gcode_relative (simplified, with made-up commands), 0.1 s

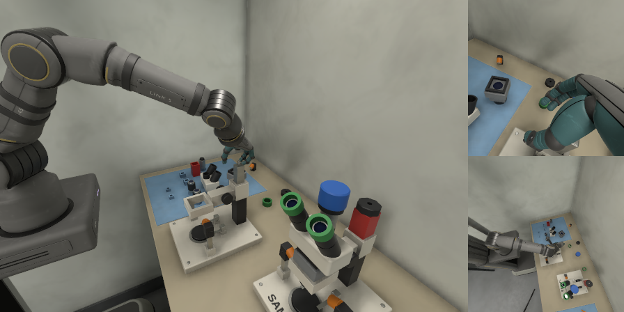R 559 -99 993, -15 45 -88, 98 -3 -18, 42, tips 13 13 104, 17 67 105, 3 69 105. Base. Camera 303 -610 1284, 40 80 -44, 89 -45 -1

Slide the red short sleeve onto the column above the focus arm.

G91 G1 X-1.6 Y22.2 Z-7.0 A-1.5 B-0.6 C0.0 S48.1
